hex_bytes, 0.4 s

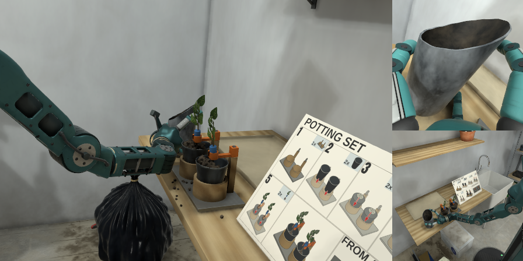R 2 398 1162, 53 -4 85, 85 -1 -53, 141, tips 0 -79 152, 68 39 152, -68 39 152. Base. Camera 1367, 2 32 95, 100 -7 0

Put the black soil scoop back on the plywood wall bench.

86E7EF72378E7FF7FC0008007C58038438268037C3821801800800800
